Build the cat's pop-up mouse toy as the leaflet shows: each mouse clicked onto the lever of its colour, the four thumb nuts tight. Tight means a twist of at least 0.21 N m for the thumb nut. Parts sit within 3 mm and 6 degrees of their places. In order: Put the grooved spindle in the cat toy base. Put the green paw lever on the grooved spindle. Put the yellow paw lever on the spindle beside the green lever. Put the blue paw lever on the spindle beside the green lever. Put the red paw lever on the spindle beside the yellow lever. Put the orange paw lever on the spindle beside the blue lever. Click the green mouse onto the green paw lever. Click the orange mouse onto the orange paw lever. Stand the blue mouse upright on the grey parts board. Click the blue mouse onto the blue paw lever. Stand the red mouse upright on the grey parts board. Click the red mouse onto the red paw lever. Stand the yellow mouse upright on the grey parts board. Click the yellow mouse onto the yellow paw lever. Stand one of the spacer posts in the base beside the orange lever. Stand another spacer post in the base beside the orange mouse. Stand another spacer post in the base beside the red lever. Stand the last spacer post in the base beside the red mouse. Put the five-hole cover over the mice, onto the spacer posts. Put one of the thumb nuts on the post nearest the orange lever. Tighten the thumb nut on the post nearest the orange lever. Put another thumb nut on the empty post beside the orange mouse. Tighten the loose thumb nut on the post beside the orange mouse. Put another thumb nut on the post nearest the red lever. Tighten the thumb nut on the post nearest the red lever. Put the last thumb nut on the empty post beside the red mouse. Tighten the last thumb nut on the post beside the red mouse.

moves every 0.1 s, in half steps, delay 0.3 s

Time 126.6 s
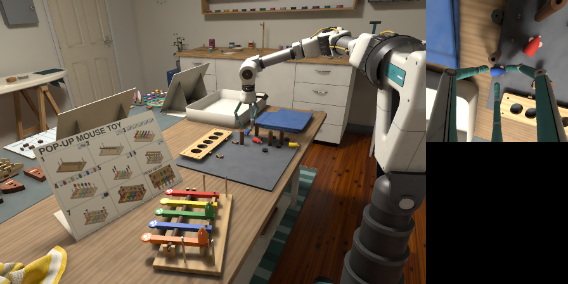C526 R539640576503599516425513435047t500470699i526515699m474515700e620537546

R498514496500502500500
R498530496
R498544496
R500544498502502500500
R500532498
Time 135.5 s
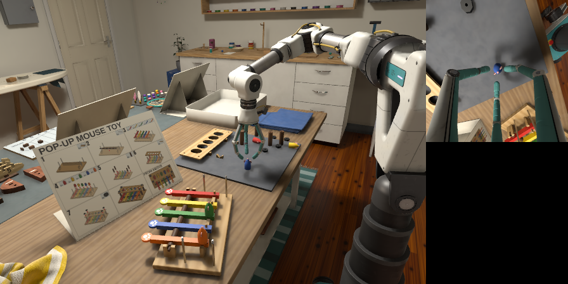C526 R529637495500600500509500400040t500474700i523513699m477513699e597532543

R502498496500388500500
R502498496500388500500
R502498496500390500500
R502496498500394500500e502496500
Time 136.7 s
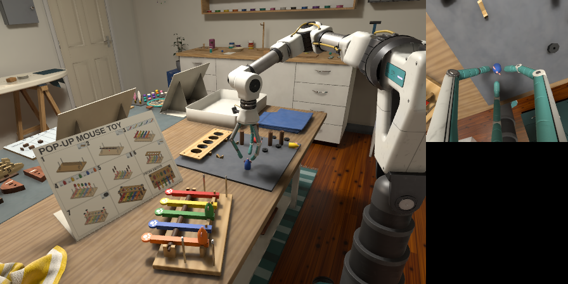C526 R529637495500600500599500511040t500474700i523513699m477513699e596531543

R502516498
R502536498
R502554498
R502558498t500504499i498499500m502499500
R502542498t500506499i496498500m504498500
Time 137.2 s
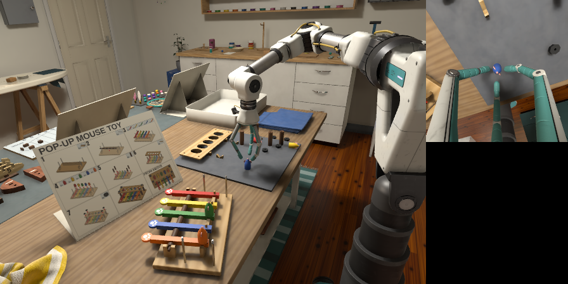C526 R529639494500600500599500511040t500474700i523513699m477513699e596532542

R504522498500498500500t500505500
R502506498t500504500i496498500m504498500
R502500498500500500500t500504500i496498500m504498500
Rt500505500i496498500m504498500
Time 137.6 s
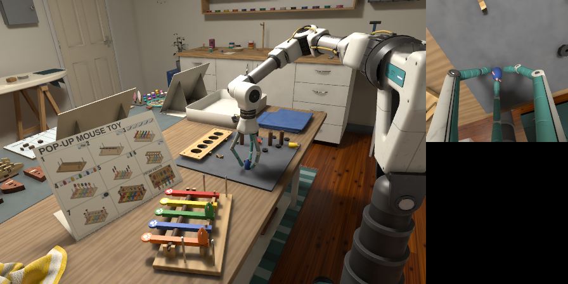C526 R529647495500600500599500511032t500479699i520511699m480511699e593535542

Rt500504500i496498500m504498500
Rt500501500i499500500m501500500
Rt500505498i493496498m506496498
Rt500509496i488493495m512493495
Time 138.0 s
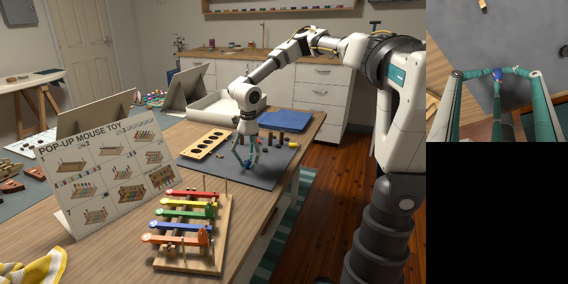C526 R529647495500600500599500512023t500484700i516509700m484510700e593535542

Rt500512496i484491494m516491494
Ri485491494
R502492498t500515495i481488492m520488492
R502470498t500527488i465480482m535479482
R498444492500502500500t500538482i452473471m548471471
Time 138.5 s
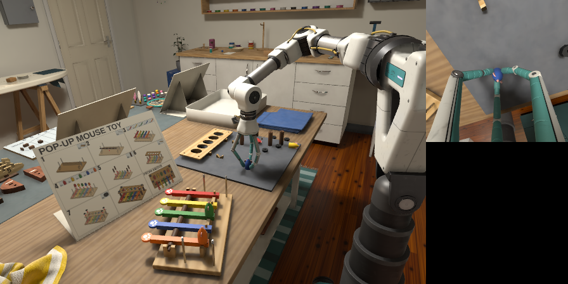C526 R529647495500600500599500511021t500485699i515509699m485509699e593535542

R485420462500514500500t500538482i452472470m548471470
R473410428500530500500t500536483i452471470e460462487
R459416395502546500500m549471469e418454469
R448430371502556500500
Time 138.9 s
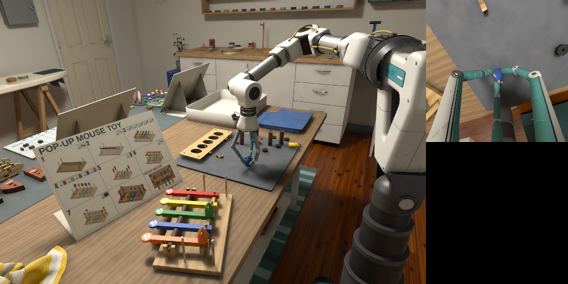C526 R529642494500600500599500511018t500487697i514509699m485509699e594534542

R444444359500562500500
R442452355498564500500
R442454353498564500500
R444454353498564500500t500535484i451472470
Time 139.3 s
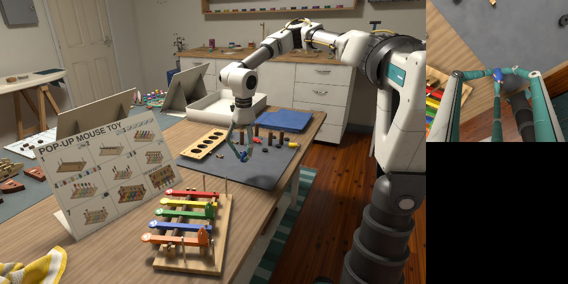C526 R522629477500600500599500485018t500487697i515509699m485509699e583527538

R444454353498564500500e391464404
R442454353498566500500e397464395
R442452353500566502500
R442452353500566502500
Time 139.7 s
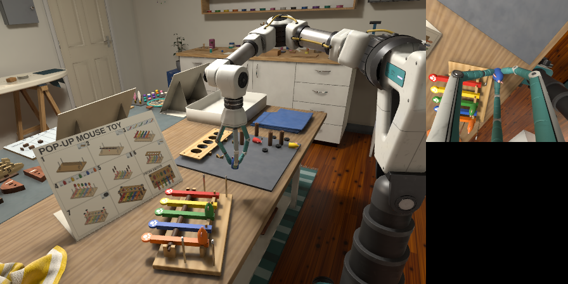C526 R512622454500600500587500451018t500487697i514509699m485509699e562523525

R444454353498564500500
R442458353498564500500
R444472355498564500500
R446496359498562502500i450473469
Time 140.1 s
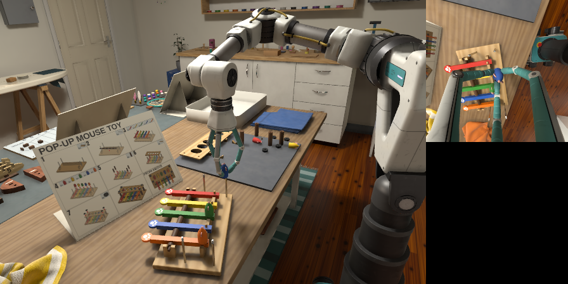C526 R502614430500600500563500422018t500487697i514509699m485509699e545517507

R458548387498550502500
R471592422498534502500e461552423
R485610460
R494596482
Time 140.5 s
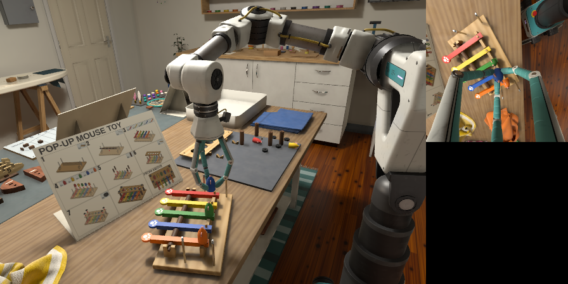C526 R492611406500600499531499405018t500487697i514509699m485509699e533515485

R500562494
R502530498
Rm550472469
hold
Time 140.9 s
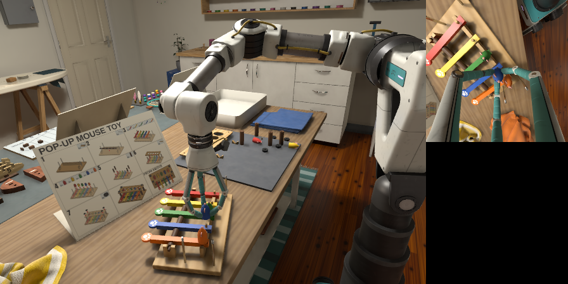C526 R490628399500600499521499402018t500487697i514509699m485509699e528524475

hold
hold
hold
R502498498t500534485
hold
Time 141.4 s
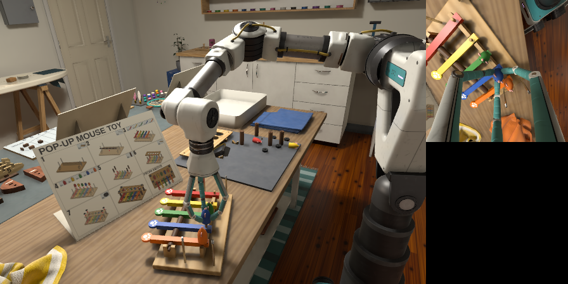C526 R489630399499600498521499402018t500487697i514509699m485509699e527526475

R502500500
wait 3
R502498496500502500500
R500502498496504500500
R498506498492506500500
R498510500492504500500
R500512498
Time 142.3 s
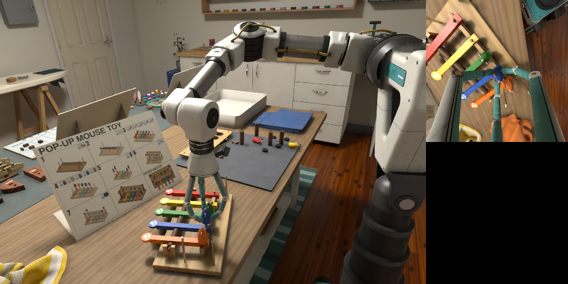C526 R490630399499600498521499402018t500487697i514509699m485509699e527526475

R502514498
R502514498t500533485i449473468m550472468
R502514498
R502512498
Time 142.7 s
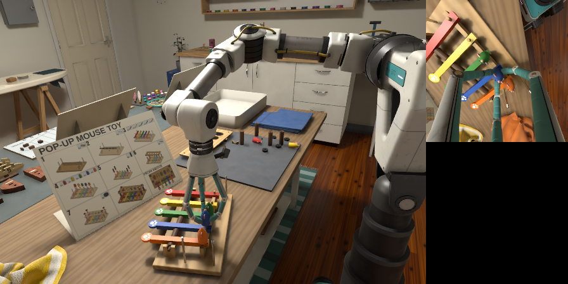C526 R489632399500600495518495402018t500487697i514509699m485509699e528528477

hold
hold
hold
hold
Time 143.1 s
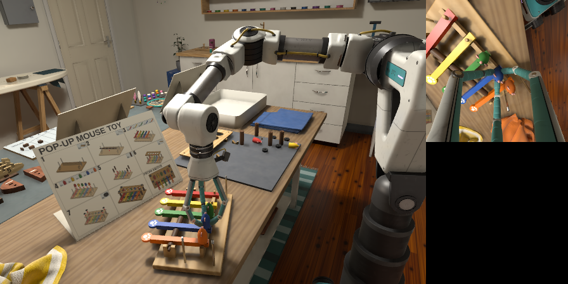C526 R489635399499600494518495402018t500487697i514509699m485509698e527530477

R502506498
R502512498
R502520498
R502524498
R500524498t500533486i450474469m551473468
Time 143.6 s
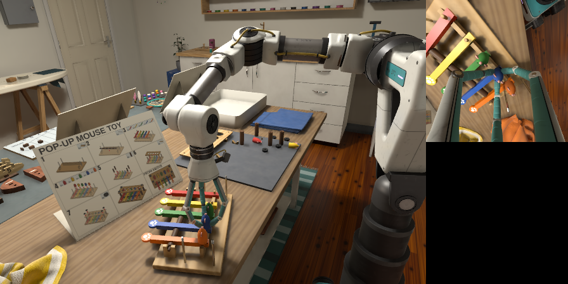C526 R489635399499600494518494402018t500487697i514509698m485509698e527530477

R500522498t500537482i453472471m548472471
hold
Rt500528488i463478481m537478481
R502512498t500509497i486492495m514492495
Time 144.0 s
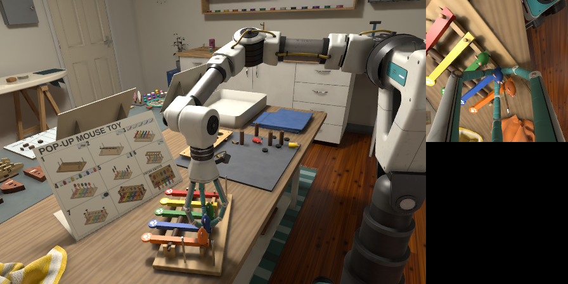C526 R489636399499600494518494402018t500487697i514509698m485509698e527531477

R502504498t500498501i500500501m500501500
R502502498t500498501i501500500m499501500
Rt500497501i502500500m499502500
R504494498500500500500t500497500m499502500
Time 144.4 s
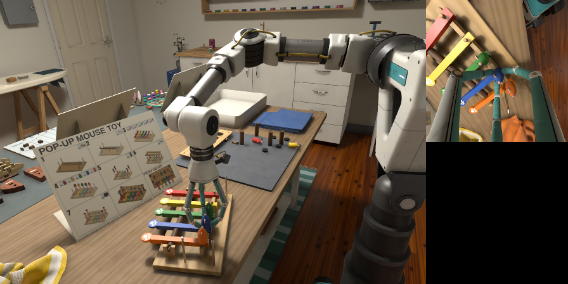C526 R489636399499600494518494402020t500487697i515510698m484509698e527531477

Rt500494500i504502500m496503500
Rt500493501i504502500m496503500
Rt500494502i504502501m497502501
Rt500496502m498500501
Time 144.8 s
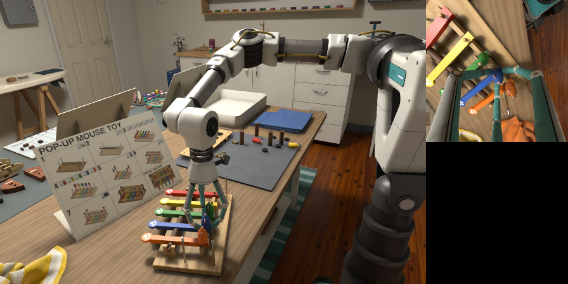C526 R489637399500600494518495402025t500484698i517511699m483510699e527531477

R500492498
R500472498t500499500i501500500
R502444500t500499500
R506406506500494500500
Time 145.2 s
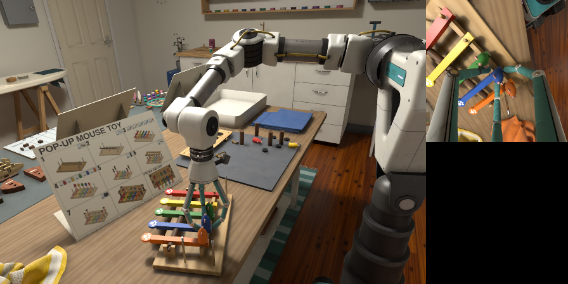C526 R489637399500600494518494402037t500476699i522513700m478513699e527531477

R512382520502484502500t500497500i502501500m498501500
R525390556504462502500t500495500i504502500m496503500
R539420591504440504500
R550462621506424504500e558476611
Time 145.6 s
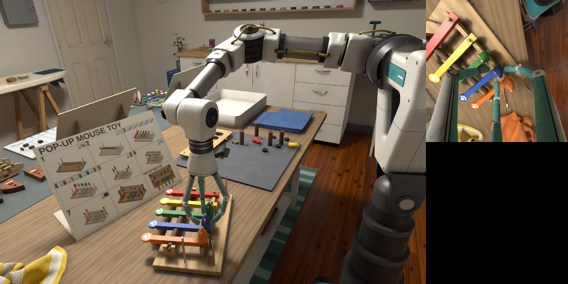C526 R489629399500600494519494402039t500474700i522513700m478513700e528527478

R556494635506414506500e568492621
R560512639508410506500e574504619
R560518641508408504500e582510617
R560520641510406504500e590514615
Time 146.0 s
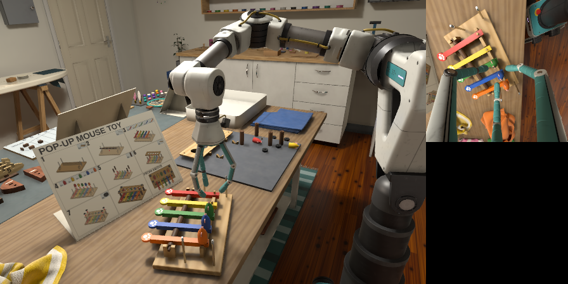C526 R494615412498600496546497411048t500469700i526515700m474515700e535518492

R560522641510406502500e595514607
R560522641510406502500e603516601
R560522641510408502500e611518595
R560520641510408500500
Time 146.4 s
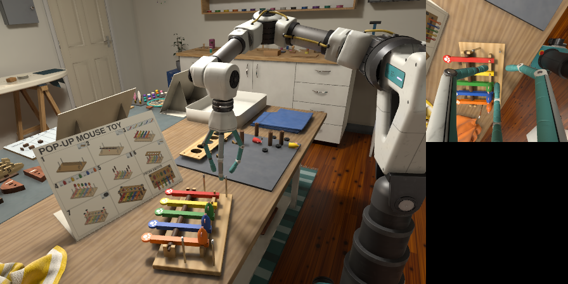C526 R504617436496600498584502446048t500469700i526515700m474515700e548519512

R560520641512406500500
R560520641512406500500
R560522641512406500500e641530568
R560522641512406498500e647528560
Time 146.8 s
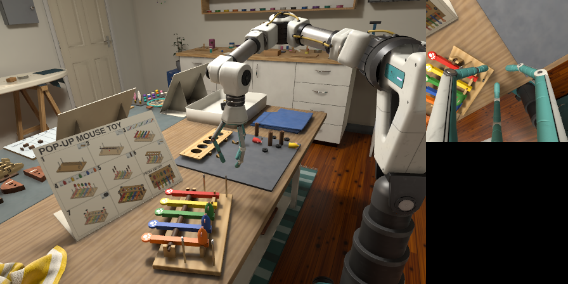C526 R513621461495600501600505496048t500469700i526515700m474515700e567521528

R562520641512406498500e647528546
R560520641514406498500
R560522641514408498500
R560522641514408496500
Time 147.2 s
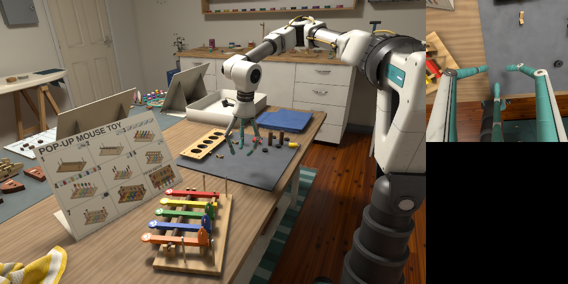C526 R523625485493600504588504548048t500469700i526515700m474515700e589526540

R560522643516408496500
R560520641516406494500
R560520643516406494500
R560522641516408494500
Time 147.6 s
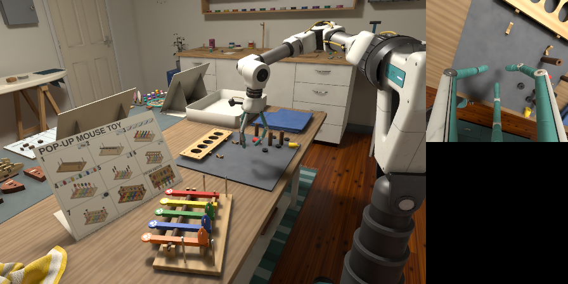C526 R532629509491599507552499586048t500469700i526515700m474515700e613532545

R558526635516412494500
R547532609514428494500
R535534580510446496500
R521526546506468498500
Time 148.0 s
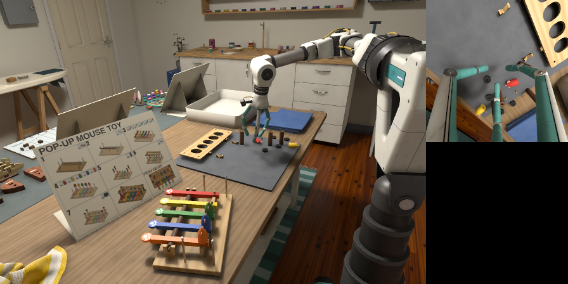C526 R541633533490599510501490600048t500469700i526515700m474515700e634540545

hold
hold
hold
R500498496502500500500
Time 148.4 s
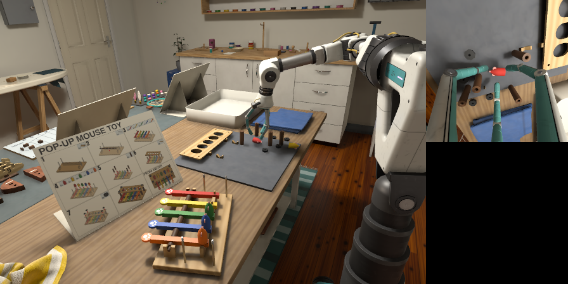C526 R548638549489599511467486593048t500469700i526515700m474515700e642543543

hold
hold
hold
hold
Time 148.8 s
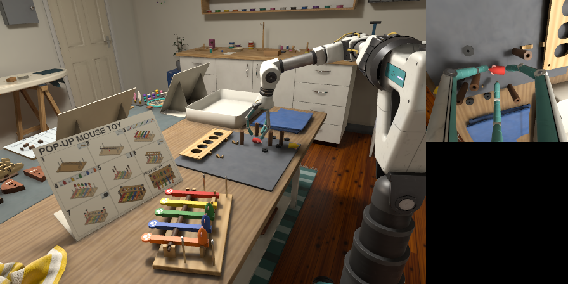C526 R548639550488599512465485592048t500469700i526515700m474515700e643543543

R498514500500500498500
R496530500
R496544500
R498546500
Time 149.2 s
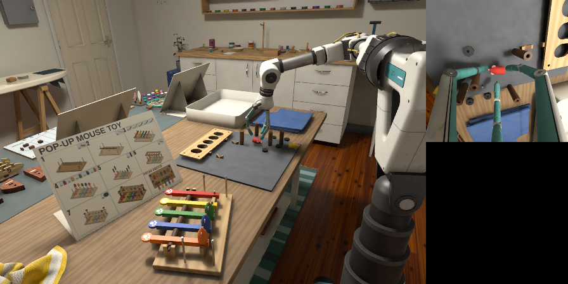C526 R548639550488599512465484592048t500469700i526515700m474515700e643543543

R502534498
hold
hold
hold
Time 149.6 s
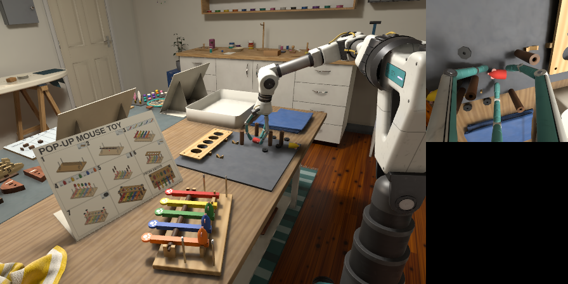C526 R548646550490599512465485592048t500469700i526515700m474515700e639542544

hold
Rt500506500i495497500m505497500
Rt500512500i490494500m510494500
Rt500504499i495497499m505497499
Rt500505498i494496498m506496498
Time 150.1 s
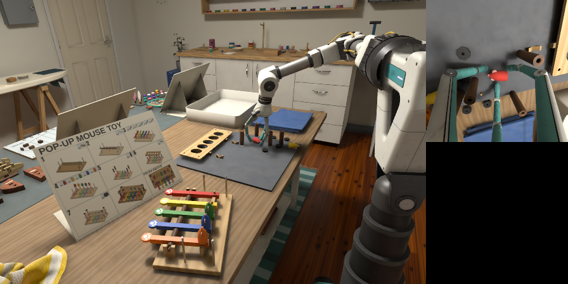C526 R548648550489599512465485592048t500470700i526515700m474515700e638542544

Rt500503500i497498500m501500500
Rt500504500i495498499m505497499
Rm506497499
Rt500503499i495498499
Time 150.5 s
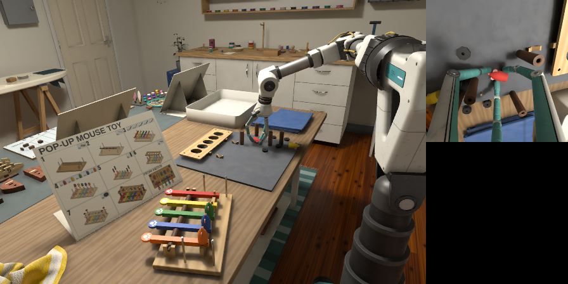C526 R548648550489599512465485592029t500479698i518510699m481510699e638542544

hold
hold
hold
R502478498i496499499
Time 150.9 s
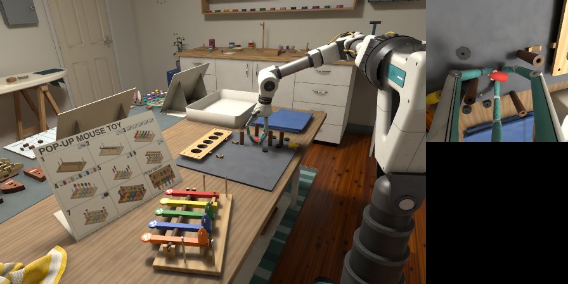C526 R548648550489599512465485592027t500481699i517509699m481510699e638542544

R498458492496500500500
R488450464478506494500
R473456430456514487500
R459468403438522479500
R452478387430526475500
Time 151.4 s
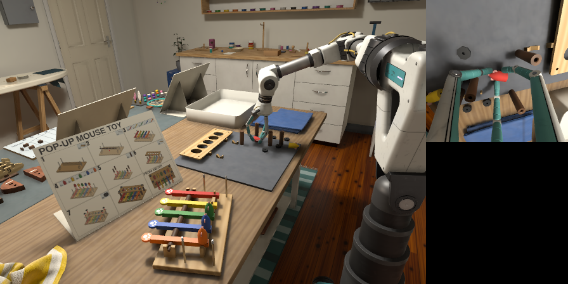C526 R547645550489599512465485592027t500481699i517508699m481511699e639542544

R450484379426526471500
R448488377426526469500
R448492377426526465500
R448496377425524463500
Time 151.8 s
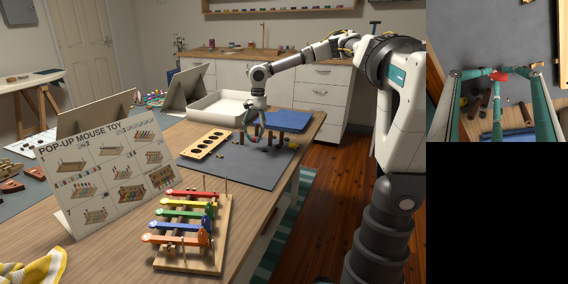C526 R543640535499599483475516595027t500481699i517508699m481511699e629540545

R450504377427522461500e372546480
R454516383433520463500i495500499m506496498
R465532410450514471500
R479544442468510482500
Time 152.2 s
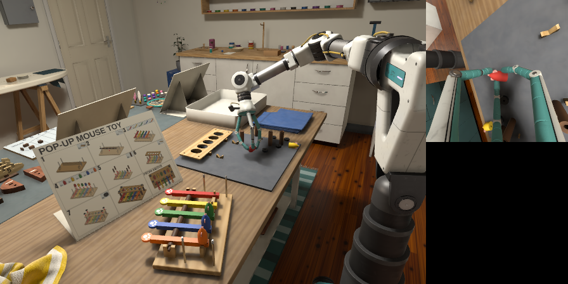C526 R535638512512582444496557582027t500481699i517508699m481511699e609542545

R492542470
R500530486
R500516494
hold
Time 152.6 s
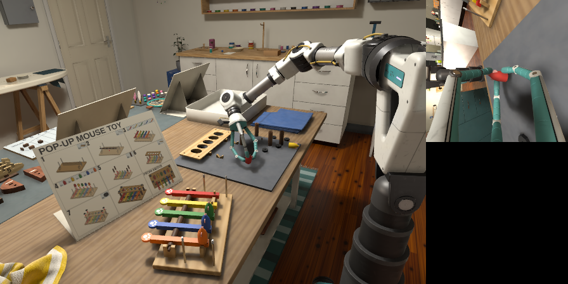C526 R529641495519557420515579560027t500481699i517509699m481510699e592551541

R502500496500500500500
hold
Ri496500499m507498498
R502498498
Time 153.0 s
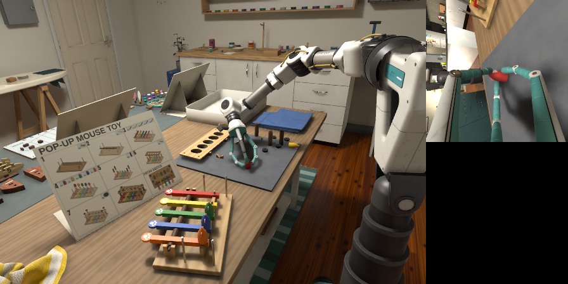C526 R529645494519555418516580557026t500481699i516509699m481510699e590554540

Rt500501500i498500499m504499499
Rt500499500i499500500m500499500
Ri501501500m499500500
Rt500498500i502501500m499501500
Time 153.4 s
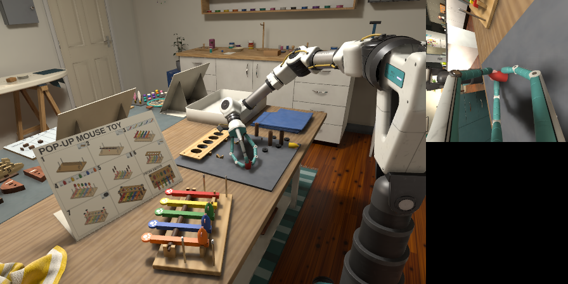C526 R529645494519554418516580557026t500481699i516509699m481510699e589554540

Rt500498500i502502500m498501500
Rt500497500i502502500m497502500
Rt500497500i503502500m499501500
Rt500497500i503502500
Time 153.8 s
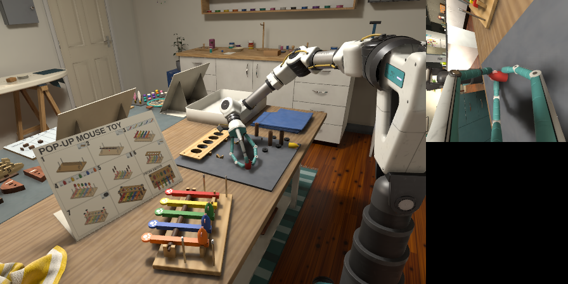C526 R529645494519554418516580557029t500480699i518509699m479511699e589554540

hold
Rt500499501
R500494498m501501500
hold
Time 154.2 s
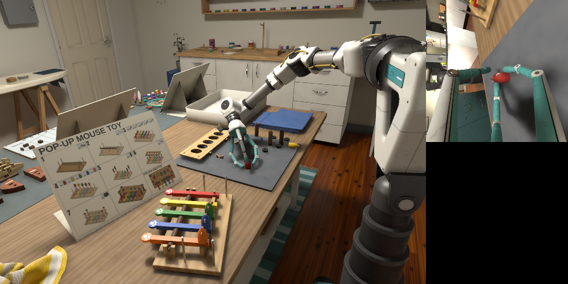C526 R529645494519554418516580557036t500476699i521512699m477512700e589554540

R500484500504500500500t500497500i503502500m498502500
R500468504512500502500
R502456504530500506500t500499500i500500501m499500500
R506452498552500511500t500501500i499499500m501499500
R508458490574500517500
